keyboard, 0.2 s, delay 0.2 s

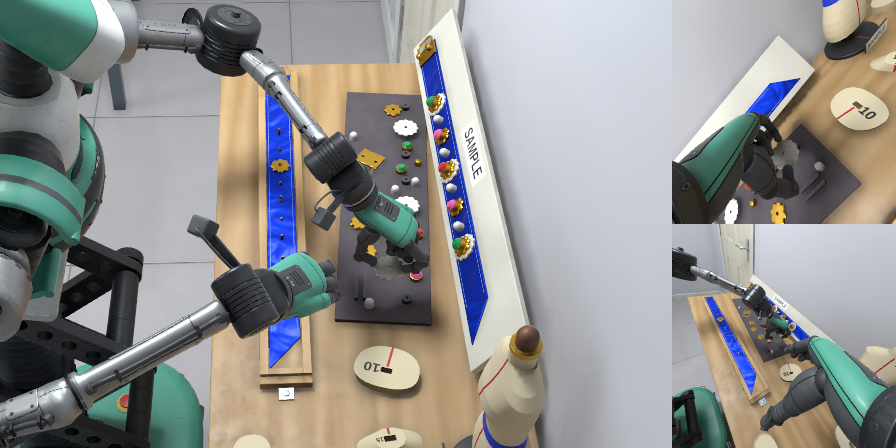R -51 1027 873, -23 91 36, 77 -6 64, 96, tips 15 -12 123, 21 106 124, 4 106 125, -13 107 122, -28 104 102. L 113 1228 1104, 0 100 0, -96 0 28, 24, tips 16 -20 107, 16 -73 108, 6 -44 66, -10 -42 59, -22 -41 53. Base. Camera 1305, 2 71 70, 100 -2 0

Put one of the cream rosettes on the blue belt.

L> a44 r1 w8 q1 x15 thumb 1 -2 -1 index 1 2 -1 middle 0 0 -1 ring 0 -1 -2 little 0 0 -1
